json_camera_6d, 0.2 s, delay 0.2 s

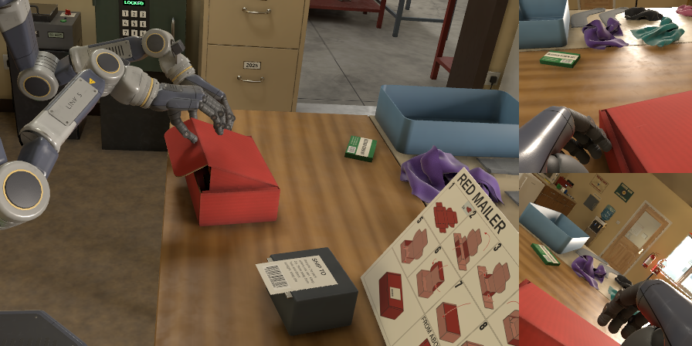R -114 -85 1201, 37 75 55, 89 -45 0, 38, tips 16 22 124, 22 75 126, 4 75 125, -13 76 121, -28 78 109. L -113 -97 1366, 4 99 -10, -96 1 -29, 47, tips 15 -16 124, 20 -78 125, 4 -77 125, -12 -78 121, -28 -80 109. Base. Camera 675, 9 -87 -49
{"right": {"position": [-0.114, -0.085, 1.201], "rotation": [-0.247, -0.488, 0.837, 0.895, -0.447, 0.004], "gripper": 0.038, "thumb": [0.016, 0.022, 0.124], "index": [0.022, 0.075, 0.126], "middle": [0.004, 0.075, 0.125], "ring": [-0.013, 0.076, 0.121], "little": [-0.028, 0.078, 0.109]}, "left": {"position": [-0.113, -0.097, 1.366], "rotation": [0.286, -0.104, -0.953, -0.957, 0.009, -0.288], "gripper": 0.047, "thumb": [0.015, -0.016, 0.124], "index": [0.020, -0.078, 0.125], "middle": [0.004, -0.077, 0.125], "ring": [-0.012, -0.078, 0.121], "little": [-0.028, -0.080, 0.109]}, "base": [0.000, 0.000, 0.000]}

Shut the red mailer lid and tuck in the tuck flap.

{"right": {"position": [-0.090, -0.141, 1.179], "rotation": [-0.246, -0.486, 0.838, 0.949, -0.299, 0.106], "gripper": 0.041, "thumb": [0.015, 0.019, 0.124], "index": [0.022, 0.075, 0.126], "middle": [0.004, 0.075, 0.125], "ring": [-0.013, 0.076, 0.121], "little": [-0.028, 0.078, 0.109]}, "left": {"position": [-0.110, -0.103, 1.357], "rotation": [0.331, -0.100, -0.938, -0.943, 0.004, -0.333], "gripper": 0.048, "thumb": [0.015, -0.015, 0.124], "index": [0.018, -0.081, 0.126], "middle": [0.004, -0.077, 0.125], "ring": [-0.012, -0.079, 0.121], "little": [-0.028, -0.081, 0.109]}, "base": [0.000, 0.000, 0.000]}
